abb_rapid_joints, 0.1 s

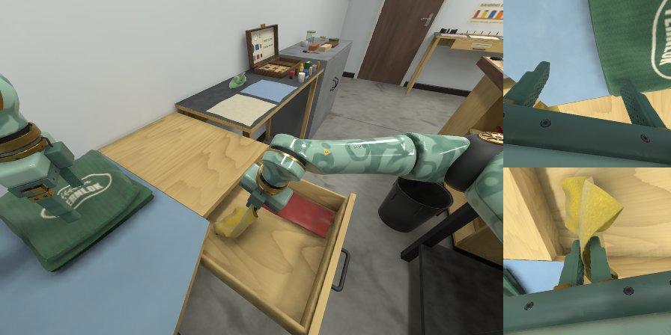R joints 96 28 -94 112 -131 81 98, 476 -24 887, 20 28 -94, -54 -77 -34, 10. L joints 97 71 -72 117 142 -129 31, 434 342 1000, 0 -1 -100, 88 47 0, 90. Torso joints 259. Base. Head -3 43. Camera 183 -4 1299, 73 -4 -68, -5 -100 0
T_ROB_R: MoveAbsJ [95.7,28.3,-94.1,112.0,-130.6,81.2,98.3], vmax, fine, tool0;
T_ROB_R: g_MoveTo 9.6;
T_ROB_L: MoveAbsJ [97.3,70.7,-71.9,116.6,142.4,-129.3,30.9], vmax, fine, tool0;
T_ROB_L: g_MoveTo 89.9;
Set_torso [258.8];
Set_base [0.0,0.0,0.0];
Set_head [-3.0,43.0];

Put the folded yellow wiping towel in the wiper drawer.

T_ROB_R: MoveAbsJ [94.0,31.3,-94.5,115.2,-132.8,79.5,99.7], vmax, fine, tool0;
T_ROB_R: g_MoveTo 0.0;
Set_base [0.2,0.0,0.0];
Set_head [-3.2,43.0];
